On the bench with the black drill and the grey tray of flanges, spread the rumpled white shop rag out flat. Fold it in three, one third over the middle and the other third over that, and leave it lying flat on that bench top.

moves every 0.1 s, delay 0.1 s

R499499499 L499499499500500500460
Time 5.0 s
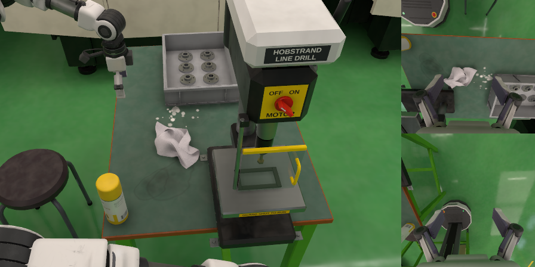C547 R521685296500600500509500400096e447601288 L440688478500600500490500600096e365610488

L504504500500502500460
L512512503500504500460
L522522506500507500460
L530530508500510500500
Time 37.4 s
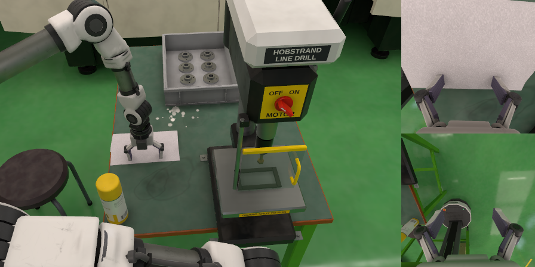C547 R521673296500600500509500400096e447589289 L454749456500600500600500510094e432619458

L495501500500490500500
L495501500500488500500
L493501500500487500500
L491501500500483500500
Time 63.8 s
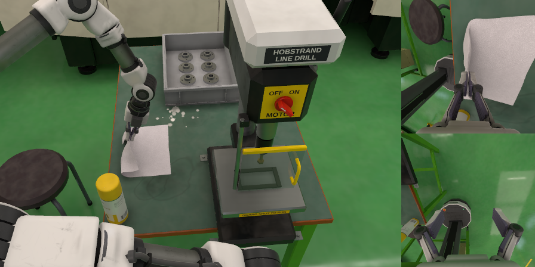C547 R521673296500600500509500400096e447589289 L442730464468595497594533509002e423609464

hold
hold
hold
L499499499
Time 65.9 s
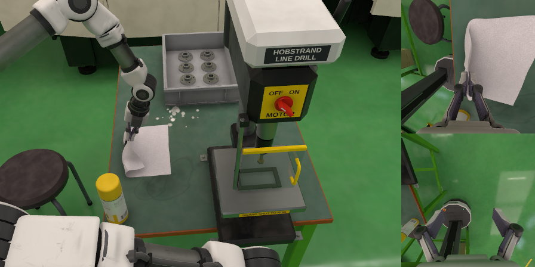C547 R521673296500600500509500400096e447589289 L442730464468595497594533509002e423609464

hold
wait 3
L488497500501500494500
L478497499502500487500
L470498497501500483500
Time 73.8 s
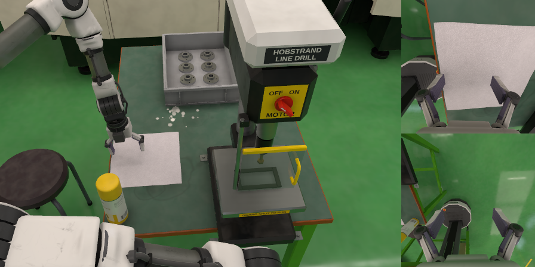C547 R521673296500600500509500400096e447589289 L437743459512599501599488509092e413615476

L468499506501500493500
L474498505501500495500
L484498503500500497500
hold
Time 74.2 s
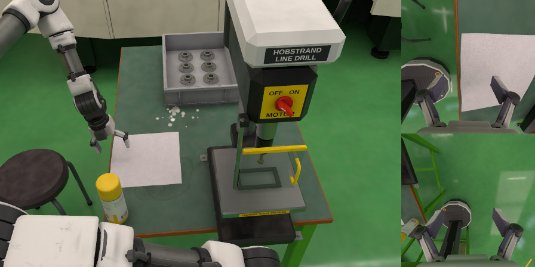C547 R521672296500600500509500400096e447589288 L426742461520598501597480509092e387624493

hold
L499499499
hold
L498500500501499500464
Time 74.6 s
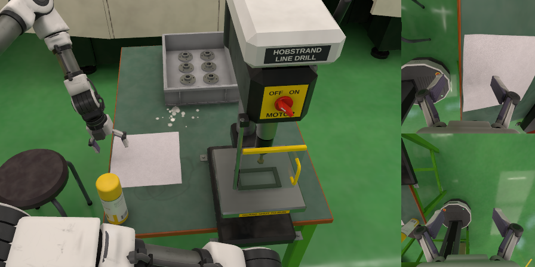C547 R521673296500600500509500400096e447589288 L426743461521598501597479509092e381626495

L498505502501499499500
L498510502501500499500
L498512501
L499510499
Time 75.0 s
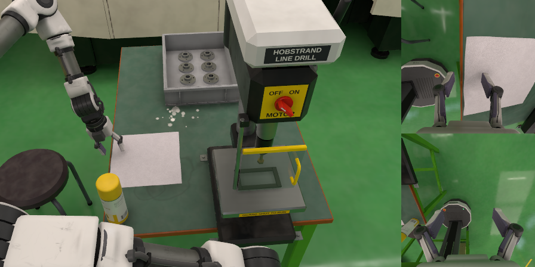C547 R521673296500600500509500400096e447589289 L425745462522598502597478510056e384626494

L499507499
L497504499
L494501499501500498500
L490501499501500497500
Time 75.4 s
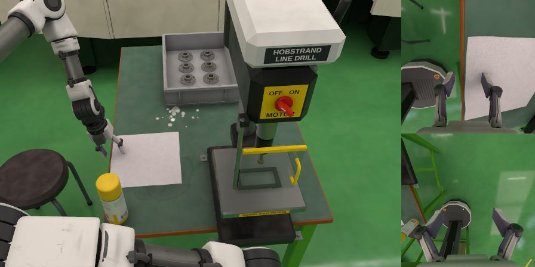C547 R521673296500600500509500400096e447589289 L425748462522597503597478509057e390627492

L488502499500500496500
L488501499500500496500
hold
hold
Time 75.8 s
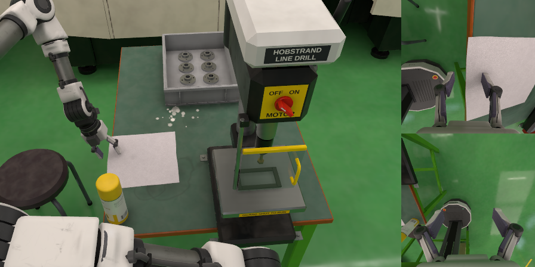C547 R521673296500600500509500400096e447589289 L421749461528596503595472509057e379632496

hold
L498500500500500501460
L498500500500500501460
L498500501500499501460
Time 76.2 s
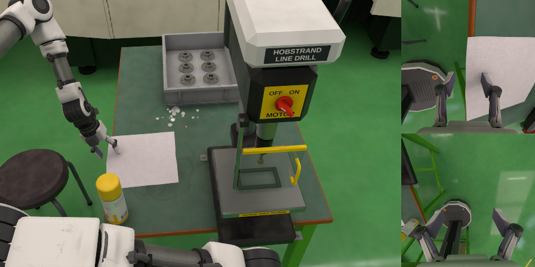C547 R521673296500600500509500400096e447589289 L421748461528596503595472509051e379632496

L496502501500499501460
L495505503500500502490
L494504504500500503495
L494502504
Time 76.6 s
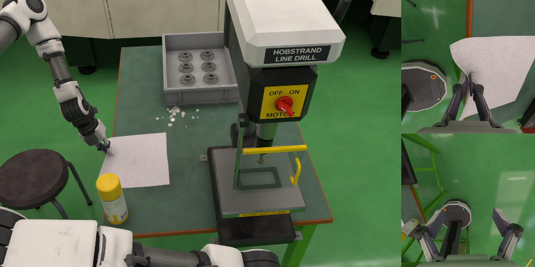C547 R521673296500600500509500400096e448589289 L421746460529596503595471509012e374634497

hold
L497501503
hold
hold
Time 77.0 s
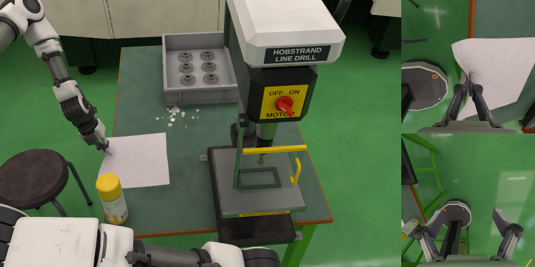C547 R521673296500600500509500400096e447589289 L421746461528596503595472509002e372634498

hold
hold
L499493502500500504500
L500486503500500509500
L503481502499500513500
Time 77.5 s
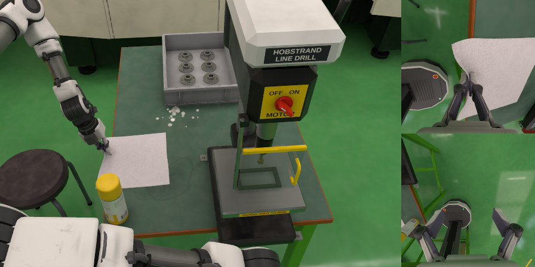C547 R521673296500600500509500400096e447589289 L420746461527596503596473509002e371634498

L505480500499500515500
L509480500499500515500
L512482501499500516500
L516485501498500516500
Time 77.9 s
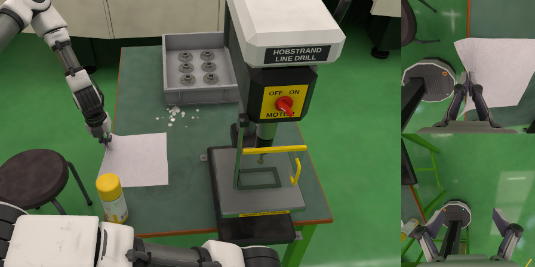C547 R521673296500600500509500400096e447589289 L423739462508600502599492510002e382623494

L518488501498500516500
L520491501498500515500
L522494502499499516500
L523498502499499516500
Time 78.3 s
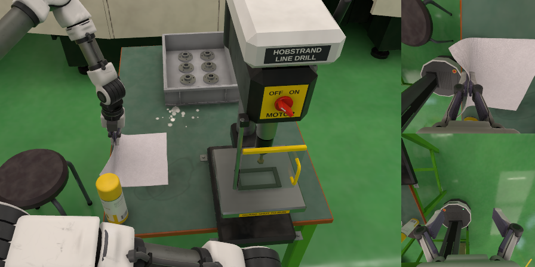C547 R521673296500600500509500400096e447589289 L430734463487599499599513509002e405610480

L521501500498500516500
L513501498498500510500
hold
hold
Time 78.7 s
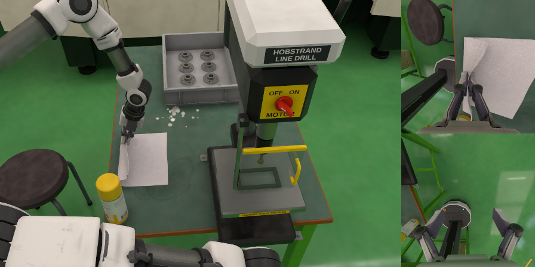C547 R521673296500600500509500400096e447589289 L439734463467594498594533509002e423611465

L498498499
hold
hold
hold
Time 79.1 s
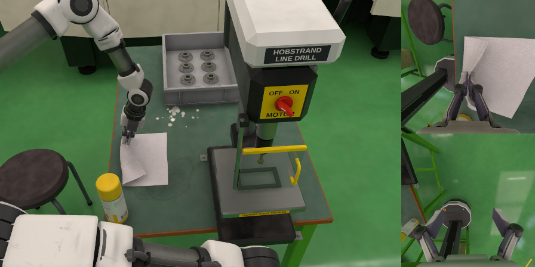C547 R521672296500600500509500400096e447589289 L439734463468595497594533509002e423611465

hold
hold
hold
L499502498499500508500
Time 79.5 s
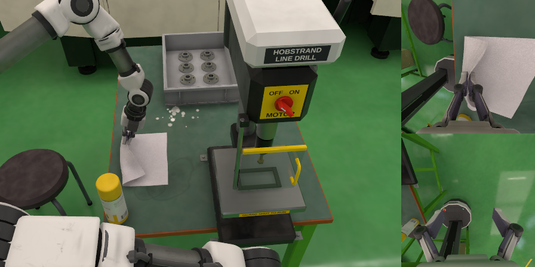C547 R521673296500600500509500400096e447589289 L439734463467595497594533509002e423611465

L500505497498500516500
L499508496498500519500
L497509496499500517500
L495510498499500515500
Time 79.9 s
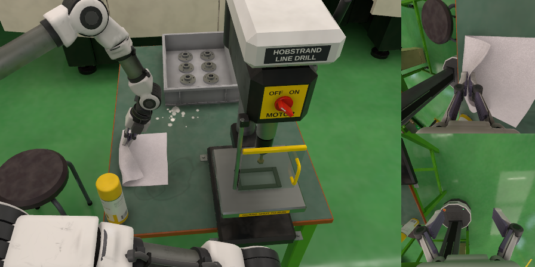C547 R521673296500600500509500400096e447589289 L439736463452588495587548508002e430617459

L494509499499500514500
L494510499499500511500
L494510498499500507500
L495509499
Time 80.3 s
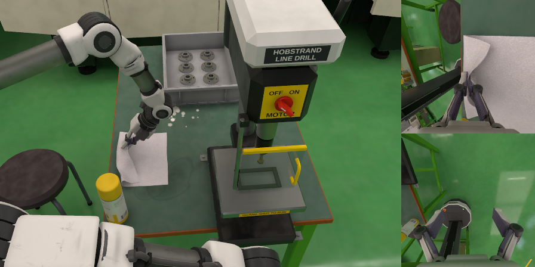C547 R521673296500600500509500400096e447589289 L437740462437577494577564507002e437628454

L496507499500500501500
L497504500
L498501499
hold
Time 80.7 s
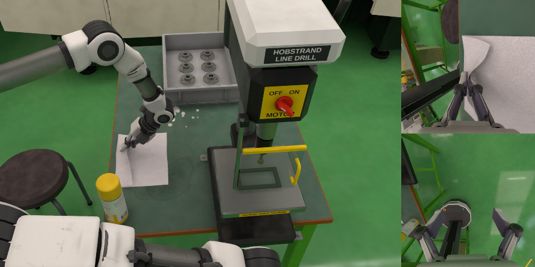C547 R521673296500600500509500400096e447589289 L436744462434575493575566507002e438632453

hold
hold
L499499499500500500514
hold
hold
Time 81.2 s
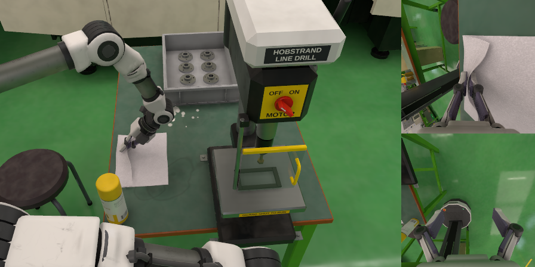C547 R521673296500600500509500400096e447589289 L436744462434575493575566507015e438632453

L499499500
hold
L506496500501500495500
L516491501502500488500
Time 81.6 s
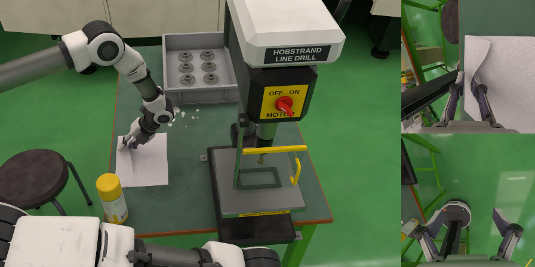C547 R521673296500600500509500400096e447589289 L436744462435575493575566507016e438632453

L521480502503500480500
L520470501503500476500
L515470498504492476500
L510479496506480481500
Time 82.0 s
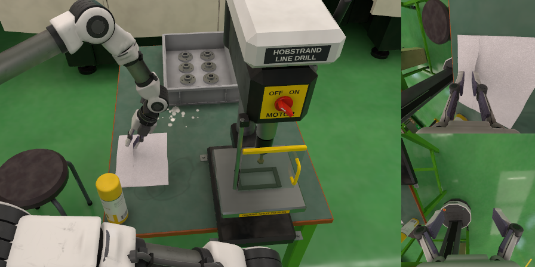C547 R521673296500600500509500400096e447589289 L444736463457590496590543510016e433619457

L507489495508469485500
L506496495508464488500
L506499494508461489500
L505499494508461489500
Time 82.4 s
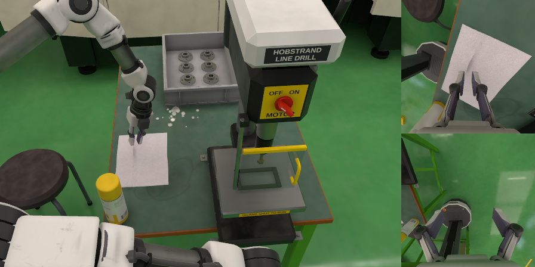C547 R521673296500600500509500400096e447589289 L447732461478597493584522549016e423609464

L504499494509461489500
L504499494508461489500
L504499494507460491500
L504499494505460494500
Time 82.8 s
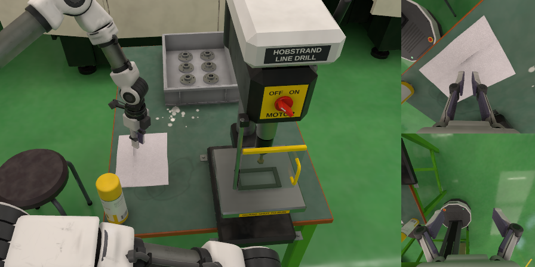C547 R521673296500600500509500400096e447589289 L450732459497600498543503590016e419606466

L504499495503460497500
L503499494501459499500
L503499494500459500500
L503499494500458500500
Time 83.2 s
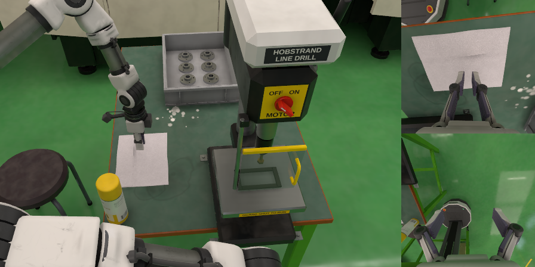C547 R521673296500600500509500400096e447589289 L452732457499600500497500600016e421605465

L503499494500461499500
L502499494500465499500
L501499495500472500500
L500499497500478500500
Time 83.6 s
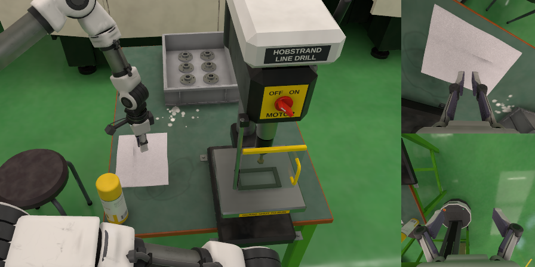C547 R521673296500600500509500400096e447589289 L453732455500600500448500586016e423605462

L499499498500487500500
L499499498500494500500
hold
hold
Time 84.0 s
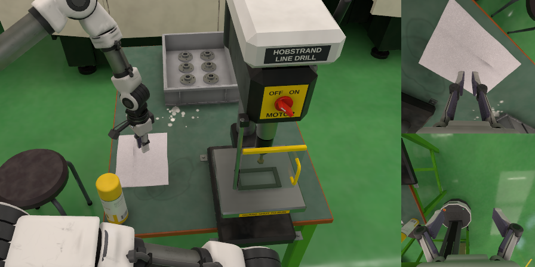C547 R521673296500600500509500400096e447589289 L454732455499600500435500576016e424605461

L498511499500501499540
L499523499500501499540
L499530499500500499540
L500528499500500500540
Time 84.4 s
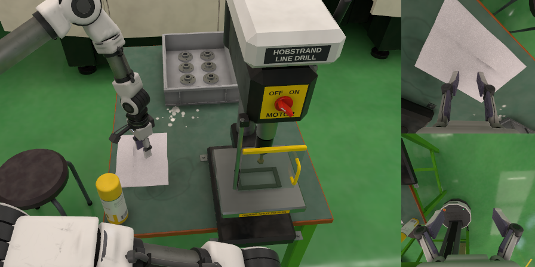C547 R521673296500600500509500400096e447589289 L454738455500600500435500576051e426608460

L499524498500500500530
L499518498
L498510499
hold
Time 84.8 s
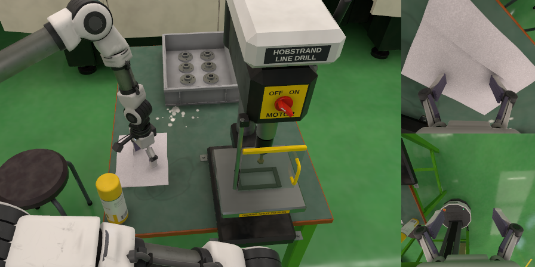C547 R521673296500600500509500400096e447589289 L455748455500600500435500576088e432617457

hold
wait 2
L498500499
L498501499
L498502499
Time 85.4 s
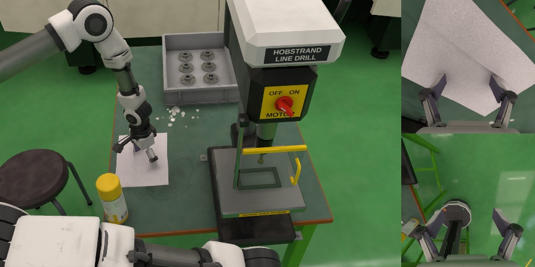C547 R521673296500600500509500400096e447589289 L454748455500600500435500576088e432618457

L499502499
L505501500
L511501501500500500497
L516501501500500499496
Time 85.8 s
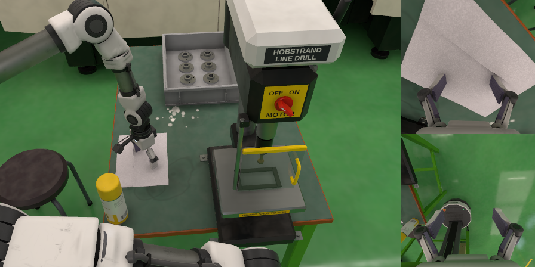C547 R521673296500600500509500400096e447589289 L455749455500600500435500576089e433618456

L516501501500502499490
L511501501500510499505
L504503500500520500507
L500502500500534500500
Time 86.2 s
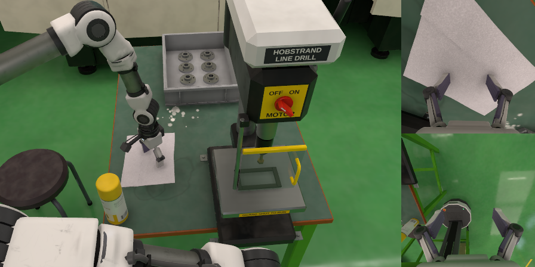C547 R521673296500600500509500400096e447589289 L461748455500600500439500579083e435619453

L499498499500545499500
L497500499500551499500
L498500499500552500500
L498500500501553500500
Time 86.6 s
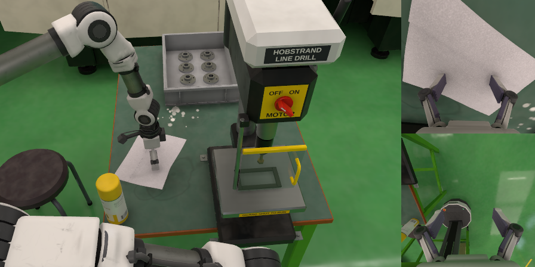C547 R521673296500600500509500400096e447589289 L462749455501600500497500600089e435619453

L498501500501552500500
L498501499500553500500
L498500499500553500500
L498500500501552500500
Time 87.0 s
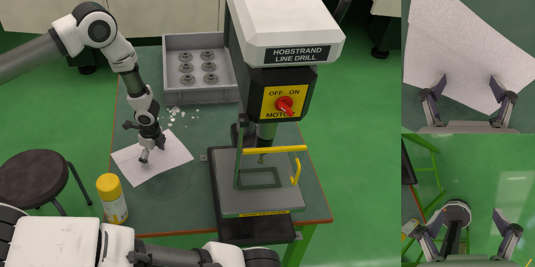C547 R521673296500600500509500400096e447589289 L462749455500600500556500583089e435619453

L498501500501552500500
L499501500501552500500
L499501499500552500500
L498500499500552500500
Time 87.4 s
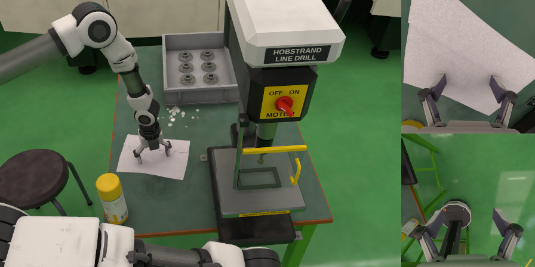C547 R521673296500600500509500400096e447589289 L462749455500600500596500527089e435620453

L498500500500553500500
L498501500501553499500
L499501500501550499500
L498501499500542500500
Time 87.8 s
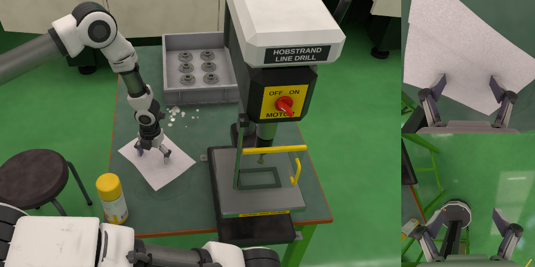C547 R521673296500600500509500400096e447589289 L462749455500600500591500458089e435620453

L497500499500532500500
L487500499500518500500
L476501498
L469501497500502500500
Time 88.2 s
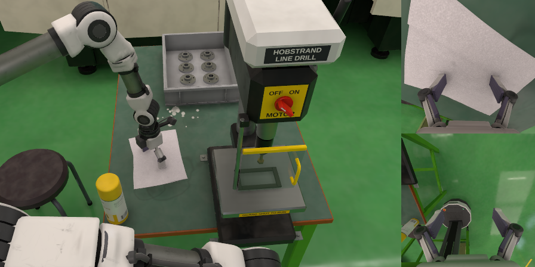C547 R521673296500600500509500400096e447589289 L460749455500600500564500423088e435619454

L467501496
L466501496
L468501496
L478501496
